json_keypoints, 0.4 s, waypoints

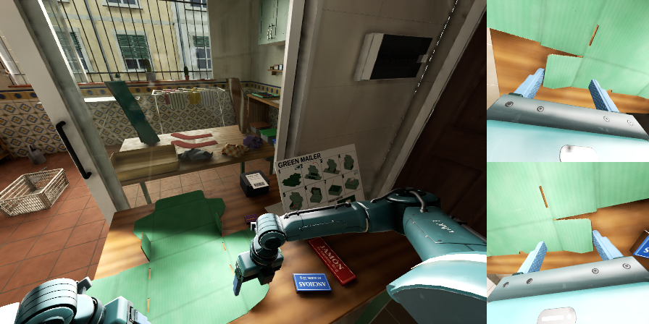R 341 -153 42, 1 18 -98, 1 -98 -18, 87. L 337 158 47, -1 -20 -98, 8 -98 19, 86. Base. Camera 113 -34 583, 81 -32 -50, -37 -93 0
{"right": {"points": [340.4, -175.4, 159.9, 340.6, -100.9, 51.7, 342.0, -206.0, 32.1]}, "left": {"points": [337.9, 181.3, 165.0, 341.6, 105.8, 57.6, 332.6, 209.9, 37.0]}, "base": [0.0, 0.0, 0.000]}

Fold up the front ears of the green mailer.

{"right": {"points": [338.7, -150.6, 189.5, 338.7, -75.8, 87.2, 340.5, -153.5, 62.8]}, "left": {"points": [342.0, 158.2, 194.7, 348.4, 82.5, 93.2, 332.8, 159.0, 68.3]}, "base": [-0.2, 0.1, 0.000]}
